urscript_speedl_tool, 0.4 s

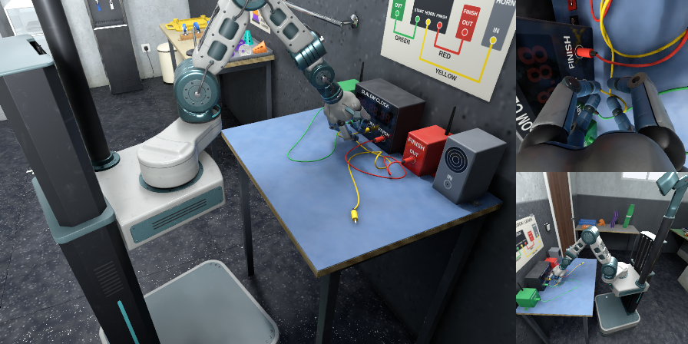R 289 562 1002, 53 82 22, -80 41 44, 23, tips 0 -16 157, 26 0 158, 0 26 158, -17 0 158. Base. Camera 614, -2 58 81, 100 4 0

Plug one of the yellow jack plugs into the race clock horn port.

speedl(in_tool([0.010, 0.010, 0.016, -0.10, 0.12, 0.00]), a=5)
rq_move(218)
set_thumb([0.000, 0.000, 0.000])
set_index([0.003, 0.000, 0.001])
set_middle([0.000, 0.000, 0.000])
set_ring([0.000, 0.000, 0.000])
set_base([0.000, 0.000, 0.000])
